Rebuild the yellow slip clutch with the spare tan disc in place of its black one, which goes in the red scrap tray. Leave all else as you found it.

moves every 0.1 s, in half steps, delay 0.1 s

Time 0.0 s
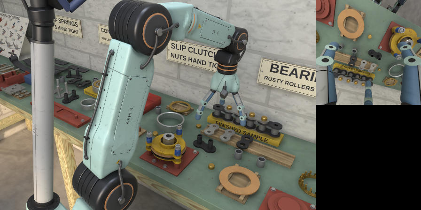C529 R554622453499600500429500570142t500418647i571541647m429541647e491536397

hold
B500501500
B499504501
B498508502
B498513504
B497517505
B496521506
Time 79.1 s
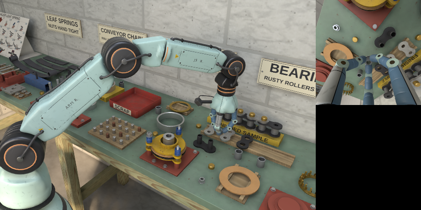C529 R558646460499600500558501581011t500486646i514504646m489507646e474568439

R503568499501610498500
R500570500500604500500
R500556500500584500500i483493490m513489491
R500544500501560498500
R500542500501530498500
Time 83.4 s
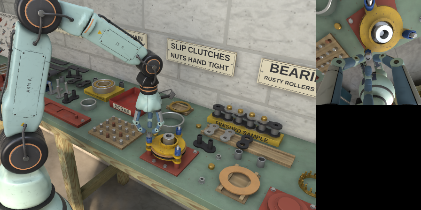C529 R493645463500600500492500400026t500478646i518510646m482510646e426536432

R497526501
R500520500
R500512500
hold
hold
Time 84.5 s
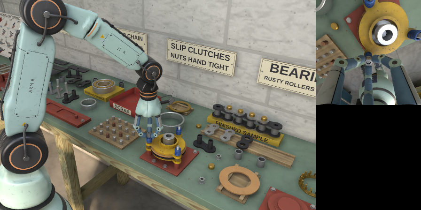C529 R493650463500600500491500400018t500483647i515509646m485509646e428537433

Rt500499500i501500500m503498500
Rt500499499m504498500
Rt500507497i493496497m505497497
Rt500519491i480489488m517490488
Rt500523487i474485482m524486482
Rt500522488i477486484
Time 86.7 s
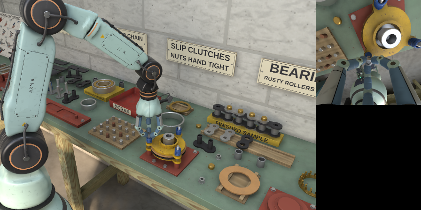C529 R493650463500600499509499400010t500487646i511509645m488505645e428537433

R498500499499476502500
R498500499501466503500
R498500499502456501500i473475474m534486472
R498500499500442500500
R498500499500426500500
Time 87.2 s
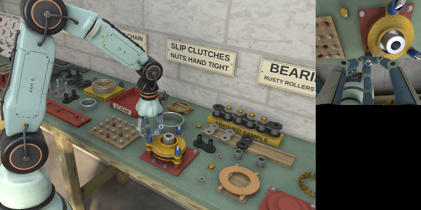C529 R493650463499600500536500407010t500487646i510509645m487504645e428537433

R498500499500410500500
R500500500500398500500
R500500500499392502500
R500500500499392502500
R499500502499390502500
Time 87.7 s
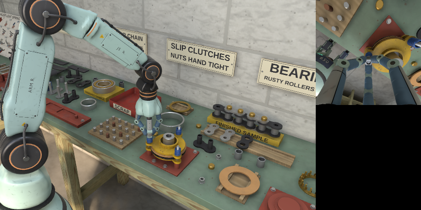C529 R493650463500600500597500475010t500487646i512507646m489507645e428537433

R499500502499390502500
R499500502499390502500
R497500501499390502500
R497500501500390500500
R497500501498390499500
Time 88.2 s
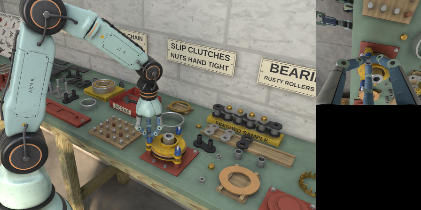C529 R493650463500600500570500571010t500487646i512507645m489507645e428537433

R497500501498390499500
R498500499497390501500
R498500499499392502500
R498500499500390500500
R498500499500390500500
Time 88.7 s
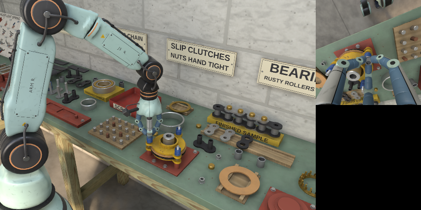C529 R493650463499600500475499597010t500487646i512507646m489507645e428537433

R498500499498392499500t499528482i471477473m532483473
R498500499499390497500
R496500499501392498500
R499500497500392500500
R499500497500390500500
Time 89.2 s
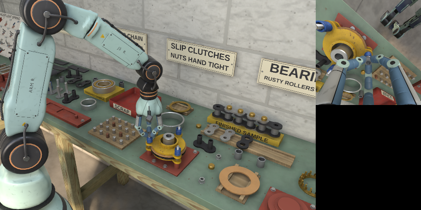C529 R493650463499600500404499528010t500487646i512506645m489506645e428537433

R499500497500414500500
R499500497500460500500t499528481i470478473m531482473
hold
R499500497501498498500
hold
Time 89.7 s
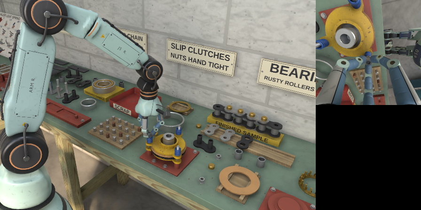C529 R493650463499600499402499479010t500486646i513506645m489506645e428537433

hold
R500500500500500500500
hold
hold
hold
R501500498502504501500t500518490i480486486m520488486
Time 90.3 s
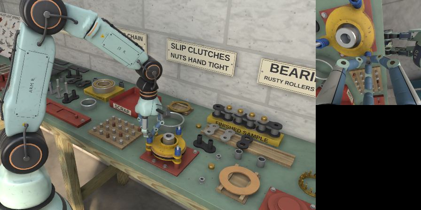C529 R493650463500600499402499478010t500486646i513506645m490506645e428537433

R501500498502506501500t500503498i496497498m504498498
R501498498500506500500t500498500i501501500m499501500
R501498498500512500500t500497500i503502500m497502500
R501500498501552498500t500494500i505503500m495503500
R500500500501594498500t500494500i505504500m494503500
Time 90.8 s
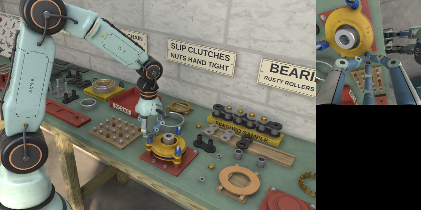C529 R493649463499600500401499490017t500483647i515507646m486508646e428537433

R500500500500612500500t500496500i503503501
R500500500500616500500t500499500
R500500500500616500500m499500501
R500500500500616500500
R500500500500616500500
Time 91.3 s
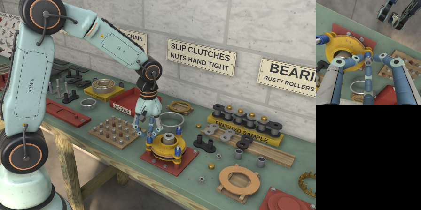C529 R493649463500600500443500582027t500478647i519511647m481511647e428537433

R500500500500616500500
R500500500500616500500
R500500500500616500500
R500500500500618500500
R500500500500618500500
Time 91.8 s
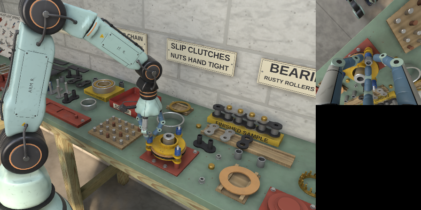C529 R493649463500600500538500593027t500478647i519511647m481510647e428537433

R500500500500618500500
R500500500500618500500
R500500500500616500500
R500500500500618500500
R500500500500618500500
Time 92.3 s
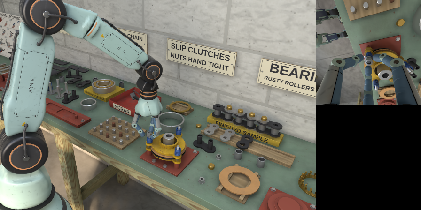C529 R493649463499600499600501507027t500478647i519511647m481510647e428537433

R500500500501618498500
R500500500501618498500
R500500500500618500500
R500500500500616500500
R500500500500608500500
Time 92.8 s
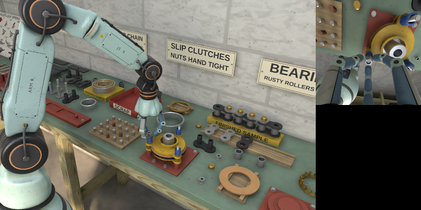C529 R493649463499600500550500414027t500478647i519511647m481510647e428537433

R500500500500568500500
hold
hold
R500500500500500500500
hold
R500500500500506500500t500505500i496498500m505497500
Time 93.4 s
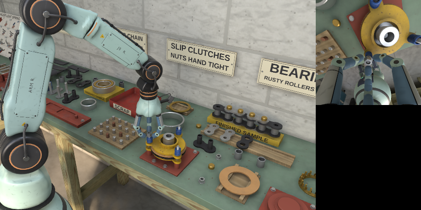C529 R493649463499600500500500400027t500478647i519511647m481510647e428537433

R500500500500540500500
R500500500500572500500t500505500i495497500m505497500
R500500500500558500500t500505500i495497500m506497500
Rt500505500i495497500m505497500
R500500500500484500500t500501499i499499499m502499499
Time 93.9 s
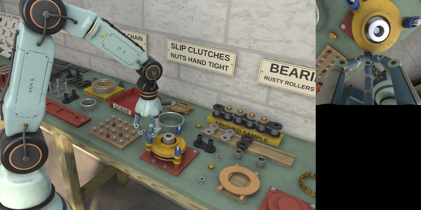C529 R493649463499600500464500407015t500484647i514508647m487507647e428537433

R500500500500456500500t500506497i493496496m507496495
R500502500500434500500t500511494i487492492m514492491
R500500500500420500500t500514493i484490490m518491489
R500500500500404500500
R500500500500392500500m517492490
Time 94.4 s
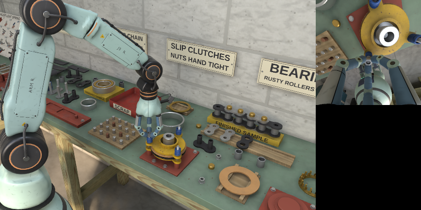C529 R493650463499600500507500400012t500486646i512508646m488506646e428537433

R500498500500386500500t500512494
R500498500500386500500
R500500500500386500500
R500500500500384500500
R500498500500384500500
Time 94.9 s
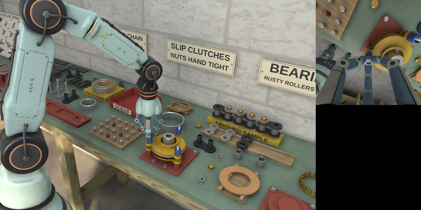C529 R493650463500600500594500467011t500486646i512508646m488506646e428537433

R500498500499384502500
R498500499499382502500
R498500499500384500500
R498498499500386500500
R498498499500386500500i485489490
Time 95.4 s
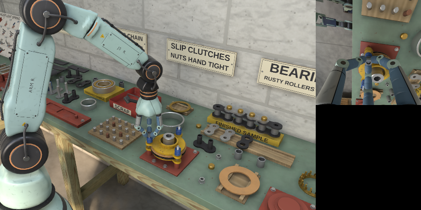C529 R493649463500600500579500561011t500486646i512508646m488506646e428537433

R498500499499386502500
R498500499499386502500
R498498499500384500500
R498498499500386500500i486488491m516493491
R498500499500386500500
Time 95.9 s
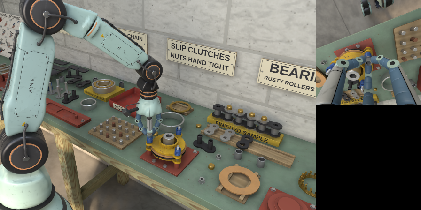C529 R493649463500600500482500598011t500486646i512508646m489506646e428536433

R498500499499384502500
R498498499499384502500
R498500499500384500500
R498500499500386500500
R500498500500392500500
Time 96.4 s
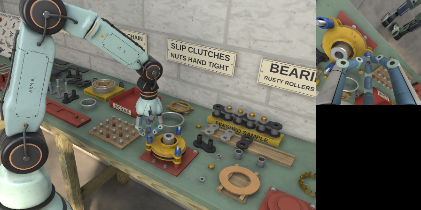C529 R493649463500600500402500520010t500486646i512507646m489505646e428537433

R500498500500432500500
R500500500500476500500
hold
hold
R500498500500504500500t500510495i489491493m512495493
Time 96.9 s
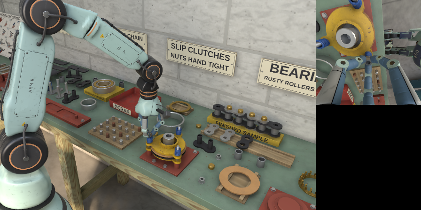C529 R493649463499600500402499479010t500486646i512507646m489506646e428537433

R500498500500512500500t500503499i496497498m504498498
R501500498500552500500t500499500i501501500m499500500
R501500498500596500500t500497500i502502500m498501500
R500500500498614499500t500495500i504503500m496501500
R500500500498618499500t500494500i505504500m494502500
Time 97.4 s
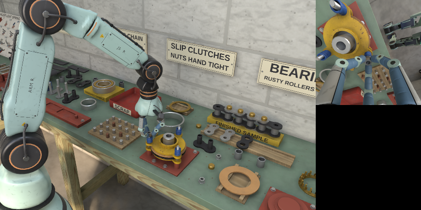C529 R493649463499600500401499517016t500483647i514507647m487508647e428536433

R500500500500618500500m494502499
R500500500500618500500t500499500i502501500m497502500
R500500500500618500500
R500500500500618500500
R500500500500618500500
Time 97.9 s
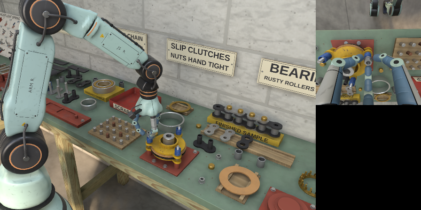C529 R493649463499600500483500599027t500479647i519511647m481511647e428537433

R500500500500616500500
R500500500500618500500
R500500500500616500500
R500500500500618500500
R500500500500616500500
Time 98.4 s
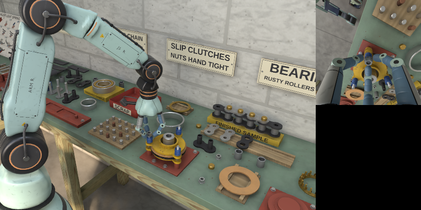C529 R493649463499600500581501559027t500479647i519511647m481511647e428537433

R500500500500618500500
R500500500500620500500
R500500500500618500500
R500500500500616500500
R500500500498618499500
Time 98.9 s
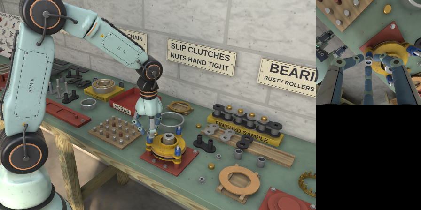C529 R493649463499600500593501464027t500479647i519511647m481511647e428537433

R500500500498618499500
R500500500501618498500
R500500500501608498500
R500500500500570500500
hold
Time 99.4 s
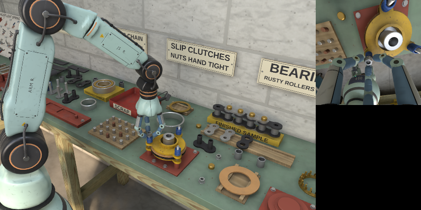C529 R493649463500600500511500401027t500479647i519511647m481511647e428536433

hold
hold
R500500500500550500500t500505500i496498500m505498500
R500500500500596500500
R500500500500592500500t500505500i496498500m505497500
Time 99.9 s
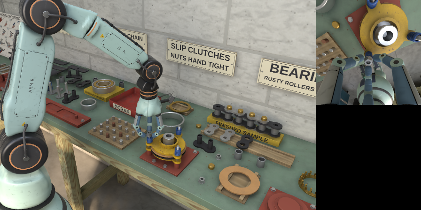C529 R493649463499600500475500403022t500481647i517510647m483510647e428537433

R500500500500564500500t500505500i495497500m505497500
R500500500500514500500t500505500m505497500
R500500500500466500500t500500499i498499500m505497500
R498500499500436500500t500505497i494496496m506496496
R500502500500420500500t500511494i488492492m512494492
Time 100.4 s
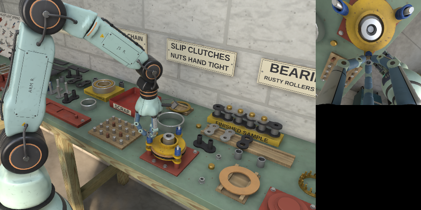C529 R493649463499600500452500412014t500485648i514508647m487507648e428537433

R500502500500406500500t500513494i486491491m514494491
R500500500500394500500i486490491m514494492
R500500500500388500500t500513493i485489490m515493491
R500500500500388500500
R500500500500390500500
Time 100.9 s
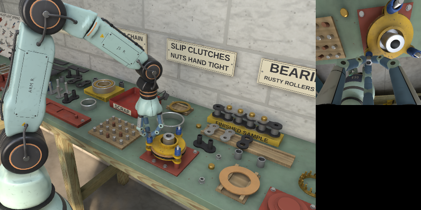C529 R493649463499600500549500413011t500486646i512508646m489506646e428537433

R500500500500388500500t500513494
R500500500500388500500
R500500500500388500500
R500500500499388502500
R500500500499390502500i485488490m516494491
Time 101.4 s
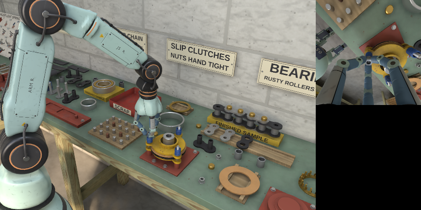C529 R493649463500600499599500489011t500487646i512508646m489506646e428536433

R499500502502388501500
R499500502502388501500
R499500502500388500500
R499500502500388500500
R497500501500388500500i486487490
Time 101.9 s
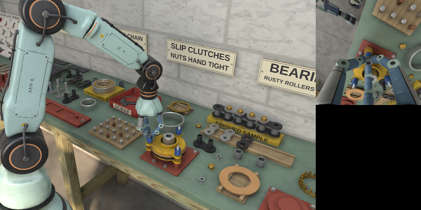C529 R493649463500600500558500581011t500487646i512508646m489506646e428536433

R497500501499390502500
R498500499499388502500
R498500499500388500500
R498500499500388500500
R498500499500390500500
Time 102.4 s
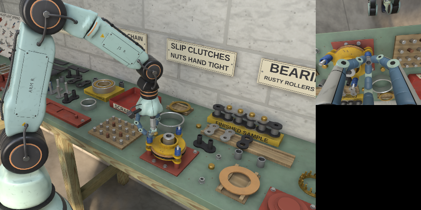C529 R493649463500600500449500586011t500486646i513507646m489507646e428537433

R496500499500386500500
R496500499500388500500
R499500497500388500500
R499500497500396500500
R499500497500434500500
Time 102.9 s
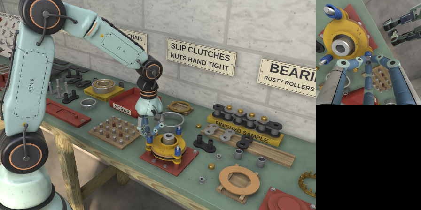C529 R493649463500600500400500508011t500486647i513507646m489507646e428536433

R499500497498478499500
hold
hold
R499500497500504500500t500510495i489491493m511495494
R499500497500512500500t500503498i496497498m504498498
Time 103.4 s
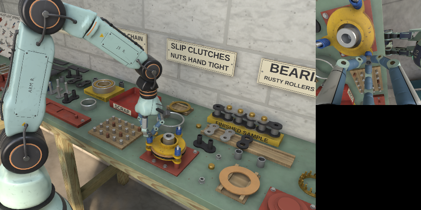C529 R493649463500600500402500479011t500486647i513507646m489507646e428536433

R499500497499552502500t500499500i501501500m499501500
R501500498499596502500t500497500i503502500m497502500
R501500498500616500500t500496500i504503500m496502500
R500500500500618500500t500494500i505504500m494502500
R500500500500618500500i503502500m494502500
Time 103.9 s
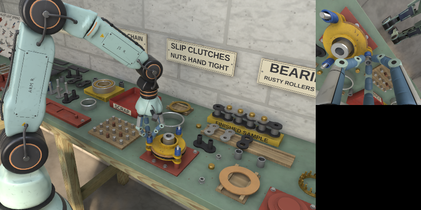C529 R493649463499600500408499539019t500482647i516508646m486509646e428536433

R500500500498616499500t500498499m497501500
R500500500498616499500
R500500500500620500500t500501500
R500500500500618500500
R500500500500618500500
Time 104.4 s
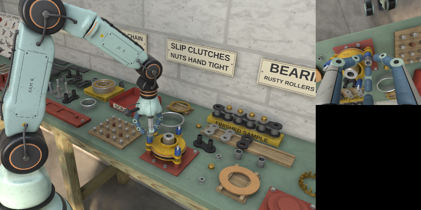C529 R493649463499600500505500600027t500479646i519510646m481511646e428536433

R500500500500618500500
R500500500500618500500
R500500500500616500500
R500500500500616500500
R500500500500618500500
